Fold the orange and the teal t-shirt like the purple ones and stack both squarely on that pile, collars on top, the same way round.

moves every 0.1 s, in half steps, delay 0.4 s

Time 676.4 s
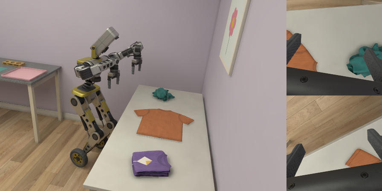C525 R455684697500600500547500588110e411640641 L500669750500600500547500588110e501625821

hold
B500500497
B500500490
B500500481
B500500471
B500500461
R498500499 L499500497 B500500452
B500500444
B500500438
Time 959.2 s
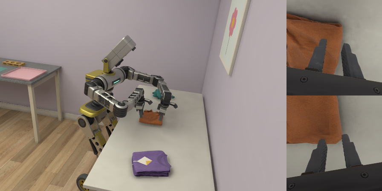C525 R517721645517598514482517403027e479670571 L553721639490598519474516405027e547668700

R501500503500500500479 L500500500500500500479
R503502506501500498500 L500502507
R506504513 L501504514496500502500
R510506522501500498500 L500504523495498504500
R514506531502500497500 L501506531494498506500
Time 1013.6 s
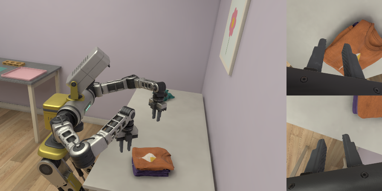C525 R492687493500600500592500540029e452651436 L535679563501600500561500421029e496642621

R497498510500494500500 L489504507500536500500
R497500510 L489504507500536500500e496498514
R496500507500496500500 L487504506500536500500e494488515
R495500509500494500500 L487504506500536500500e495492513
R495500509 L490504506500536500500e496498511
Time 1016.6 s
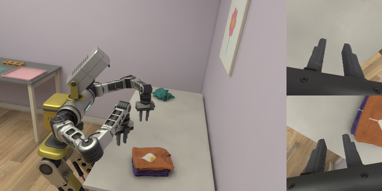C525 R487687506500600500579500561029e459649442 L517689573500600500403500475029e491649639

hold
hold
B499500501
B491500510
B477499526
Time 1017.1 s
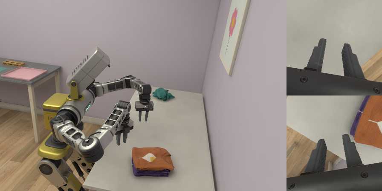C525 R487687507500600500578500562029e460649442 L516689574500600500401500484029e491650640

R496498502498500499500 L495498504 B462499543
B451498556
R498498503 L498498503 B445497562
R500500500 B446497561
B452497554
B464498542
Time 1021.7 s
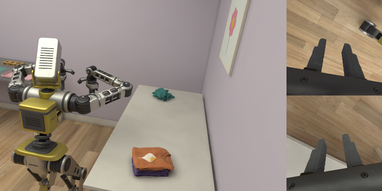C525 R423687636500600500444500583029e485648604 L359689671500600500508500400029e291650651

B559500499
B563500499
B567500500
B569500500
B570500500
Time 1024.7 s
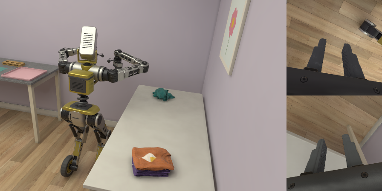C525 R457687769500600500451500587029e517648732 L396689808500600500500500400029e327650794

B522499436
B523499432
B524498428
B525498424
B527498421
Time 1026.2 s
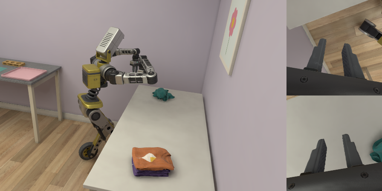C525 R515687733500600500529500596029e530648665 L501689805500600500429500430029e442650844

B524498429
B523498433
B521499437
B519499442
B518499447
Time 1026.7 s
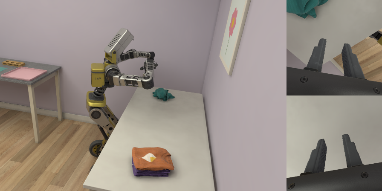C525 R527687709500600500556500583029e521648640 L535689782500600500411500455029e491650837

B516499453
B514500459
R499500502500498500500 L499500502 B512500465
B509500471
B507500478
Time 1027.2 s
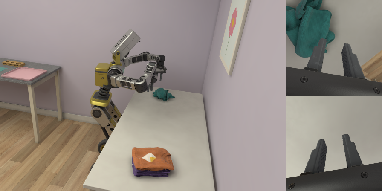C525 R531687689500600500574500567029e509648623 L555689758500600500403500476029e525650822

B505500485
R502500501 L499500502 B503500492
R502500501
hold
hold
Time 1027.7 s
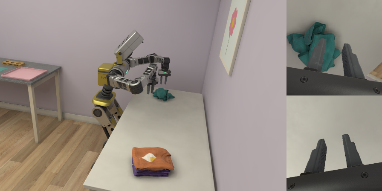C525 R531687679500600500581500558029e501649616 L564689744500600500401500489029e542650811

hold
R506502513500502500491 L504496509
R513502526502506501500 L506492522
R522506543502508501500 L511488537
R528510555503510499500 L515484546
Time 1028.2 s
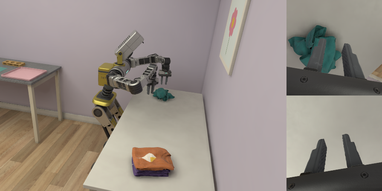C525 R531687678500600500582500557029e501649615 L565689742500600500400500490029e544650810

R535514571504514500500 L518482557e476484542
R542516580504516500500 L519480567e471480546
R543520582504516500500 L521482572e470486545
R544524581504518500500 L521486572e472496541
R542526580504518500500 L519488571
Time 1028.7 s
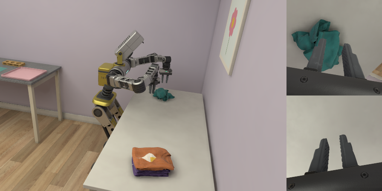C525 R536688686500600501585500552020e508648621 L567687749500600500400500490029e542650815

R543526578504516500500 L518490573
R542530575504514500500 L515494573
R543532573504514500500 L515496571
R543536573504514500500 L514500572
R541542572504512500500 L513502574
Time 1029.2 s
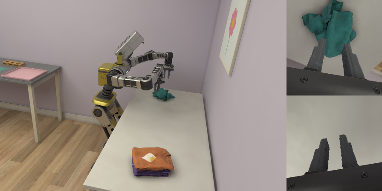C525 R548694708499600505593499538020e521650639 L573682768500600499400500490029e534647827

R541546570506512501500 L514502572
R542548568507512500500 L514502572
R543552566505512499500 L513504574
R543554566504512500500 L513506574
R536552558504510500500 L513508565
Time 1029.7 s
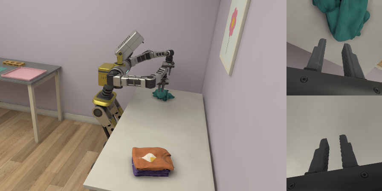C525 R559703728498600509597500526020e528654659 L577682788500600499400500490029e527649835

R531546546504508500500 L511508553
R525534533504506500500 L508506539
R517522523503504499500 L505504528
R507512511
R502504504 L500500504
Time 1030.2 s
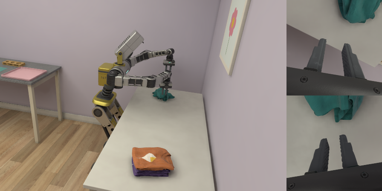C525 R570717746498599514599500514020e529662680 L581683808500600499400500490029e521652841

L500500500
hold
R500502500
R500510500
R499522502
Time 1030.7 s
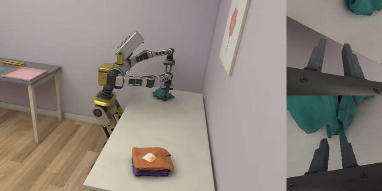C525 R574723751498599515599500511020e528665689 L582684814500600500400500490029e519652842

R498526503500502500500
R500526504
R500526504
R498528503
R498526503
R499524502
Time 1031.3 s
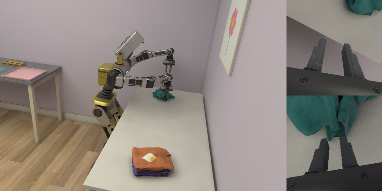C525 R574727752498599515599500511020e527667689 L582684814500600500400500490029e519652842

R499516502
hold
hold
hold
hold
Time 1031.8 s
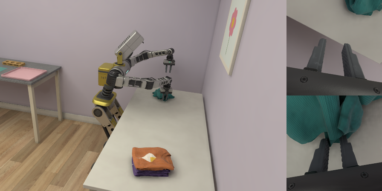C525 R573734753499599515599500510020e527671691 L582684814500600500400500490029e519652842

R500502500
R500504500
R500506500
hold
hold
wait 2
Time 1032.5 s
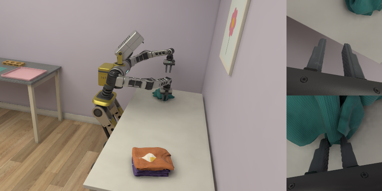C525 R573735753499599515599500510020e526672691 L582684814500600500400500490029e519652842

hold
R500502500500500500490
R501502503500500500490
R501504503500500500494
R500502500500500500495
R500502500
R500504500
hold
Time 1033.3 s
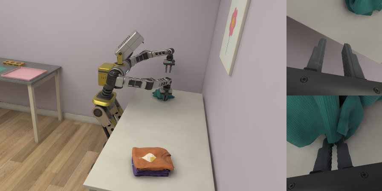C525 R573736753499599515599500510003e526672692 L582684814500600500400500490029e519652842

R500504500
hold
hold
R500506500
hold
hold
R500504500
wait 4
R500506500
hold
hold
R500504500
hold
hold
hold
R500506500
hold
hold
R500504500
hold
hold
hold
R500506500
hold
hold
R500504500
hold
hold
R500506500
hold
R500504500
hold
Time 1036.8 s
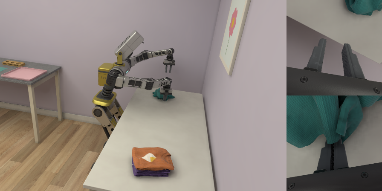C525 R573736753499599516599500510002e526672692 L582684814500600500400500490029e519652842

hold
R500506500
hold
R500504500
hold
hold
R500506500
hold
hold
R500504500
hold
hold
R500506500
hold
R500504500
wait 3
R497502498
R491500495502500501500
R487496490
R482492487503500499500
R477490484
R475492483503500499500
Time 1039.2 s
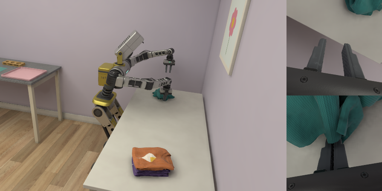C525 R573736753499599516599500510002e526672691 L582684814500600500400500490029e519652842

R472494484503500499500
R470496485503502499500
R468496484503502499500
R468496484504502498500
R467498485504502498500
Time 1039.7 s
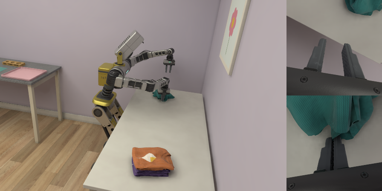C525 R567734749499598518599499510002e528671681 L582684814500600500400500490029e519652842

R463498483503502499500
R462498485503502499500
R462498485504502498500
R462498485
R466498487
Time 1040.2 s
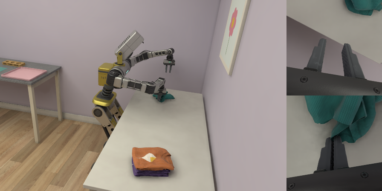C525 R558733745502598521600496508002e529671669 L582684814500600500400500490029e519652842

R473500491503500499500
R481502493
R489502496
hold
hold
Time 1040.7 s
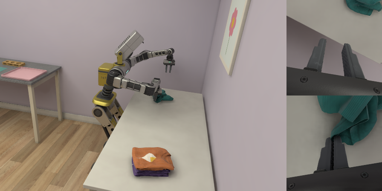C525 R548732741504597523600494507002e528671660 L582684814500600500400500490029e519652842

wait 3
R500498500
R495492501501502498500
R488482505504502498500
R480470507506500497500
R473460507507500495500
R470452508509500496500
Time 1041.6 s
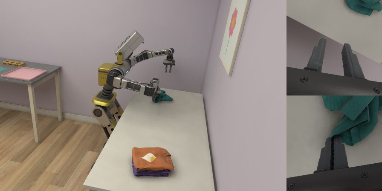C525 R546732741504597524600494507002e527671658 L582684814500600500400500490029e519652842

R469446510511500497500
R469442510512500495500
R472440509510500494500
R474438506510500494500
R476436505512502495500
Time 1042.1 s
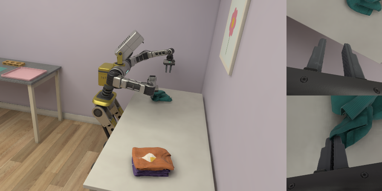C525 R540723743508595530599490506002e527668655 L582684814500600500400500490029e519652842

R477432503513502494500
R476430502513500494500
R477430500511500493500
R480428498510500494500
R482430494510500494500
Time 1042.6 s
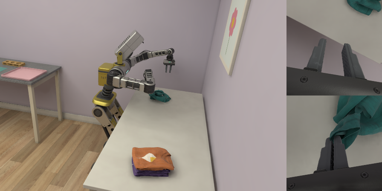C525 R533706745513591540599484504002e526661651 L582684814500600500400500490029e519652842

R484438495509500496500
R490452497508500498500
R494466499506500497500
R497482498
hold
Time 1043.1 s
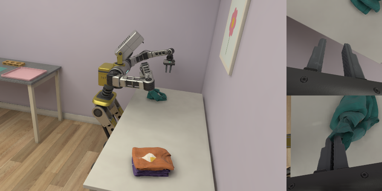C525 R527687744519585549597478501002e525653647 L582684814500600500400500490029e519652842

hold
hold
hold
hold
hold
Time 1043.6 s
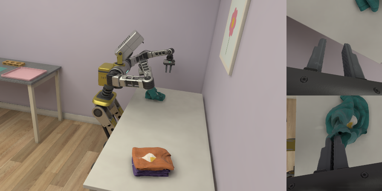C525 R525679744521582553597475500002e524650645 L582684814500600500400500490029e519652842

hold
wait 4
R501504491
R502508480499500502500
R502514469498502503500
R502518460497502505500
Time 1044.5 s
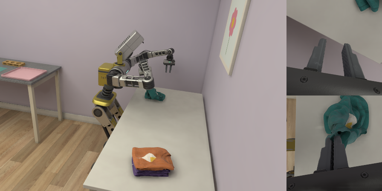C525 R525679744521582553597476500002e524650645 L582684814500600500400500490029e519652842

R505524447497502505500
R505528438496504507500
R505534436496504507500
R505536436494502506500
R505538436493502508500
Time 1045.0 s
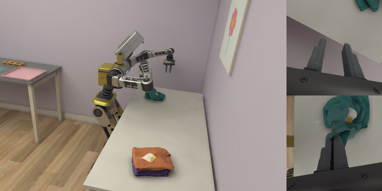C525 R526682737519583552597478500002e521653639 L582684814500600500400500490029e519652842

R506540437495504509500e456518449
R505542438496504507500
R504542440494504506500
R505546443492504507500
R504550445492504507500
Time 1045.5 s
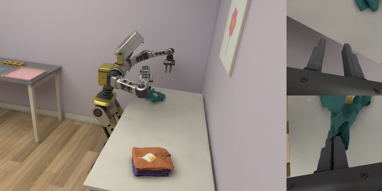C525 R527691720515586548599484498002e512660624 L582684814500600500400500490029e519652842

R506554446490504506500
R505558447490502506500
R504558449490502506500
R504558449490504506500
R503556446490504506500
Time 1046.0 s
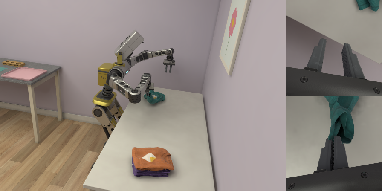C525 R528704704511590542599490494002e499666613 L582684814500600500400500490029e519652842

R501554445490504506500
R499548446491504504500
R499542446492502502500
R498534451494502503500
R498526460495502501500
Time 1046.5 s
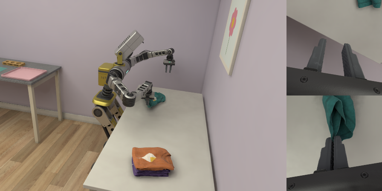C525 R529719690507594534600495492002e490670608 L582684814500600500400500490029e519652842

R497520468495502501500
R497514477
R498506487
hold
hold
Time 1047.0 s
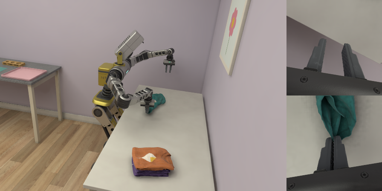C525 R529730676505596527599498490002e482672605 L582684814500600500400500490029e519652842

hold
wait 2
R503492502
R507484504499502502500
R511474504
R515466506499504502500e517484503
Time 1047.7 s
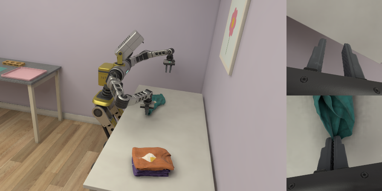C525 R528732673505597526599498490002e480672604 L582684814500600500400500490029e519652842

R517458510500504504500e526482508
R516452512500504504500e526480508
R516450516500506504500e530484513
R512448519498506503500e530482513
R510450519497506505500
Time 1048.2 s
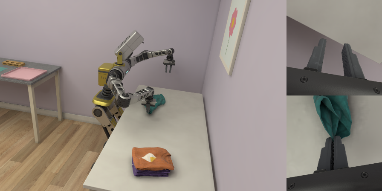C525 R531725674504597525599499487002e483670605 L582684814500600500400500490029e519652842

R508452523499508506500
R503454527498512508500
R498454531494514510500
R493458533493516512500
R487466530496518511500
